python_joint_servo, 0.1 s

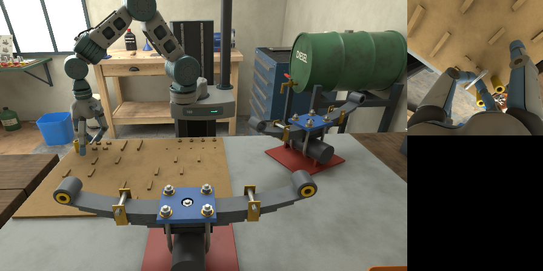R joints 12 52 24 110 0 46 27, 388 -366 53, 0 0 -100, -1 -100 0, 3, tips 0 -11 156, 101 0 155, 0 11 157, -101 0 155. Torso joints 592. Base. Camera 1216 36 487, -89 1 -46, 2 100 -2
arm.servo_j([0.208, 0.901, 0.420, 1.923, -0.001, 0.798, 0.468])
arm.gripper.move(0.003)
arm.move_thumb(0.000, -0.011, 0.156)
arm.move_index(0.101, 0.000, 0.155)
arm.move_middle(0.000, 0.011, 0.157)
arm.move_ring(-0.101, 0.000, 0.155)
torso.move(0.592)
base.move(0.000, 0.000, 0.000)

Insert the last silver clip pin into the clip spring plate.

arm.gripper.move(0.000)
arm.move_thumb(0.000, 0.005, 0.147)
arm.move_index(0.100, 0.000, 0.155)
arm.move_middle(0.000, -0.017, 0.137)
arm.move_ring(-0.098, 0.000, 0.156)
